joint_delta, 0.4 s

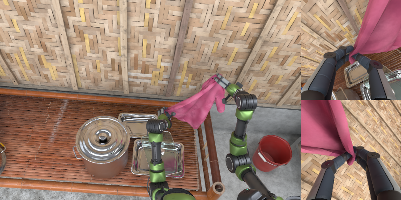R joints -15 56 102 -9 -99 -55, 768 -7 764, 79 60 -11, -39 63 67, 0, tips 0 -3 145, 12 3 146, -12 5 148. L joints 10 25 108 37 -96 36, 738 237 467, 93 -4 -36, -26 -76 -59, 0, tips 0 8 145, 12 -2 147, -12 -3 147. Torso joints 448. Camera -176 384 1783, 60 -3 -80, 4 -100 7

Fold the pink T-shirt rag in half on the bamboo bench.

R502525493547600369501t500529481i500480488m500474485 L440426570523625635501t500471482i500524485m500524486
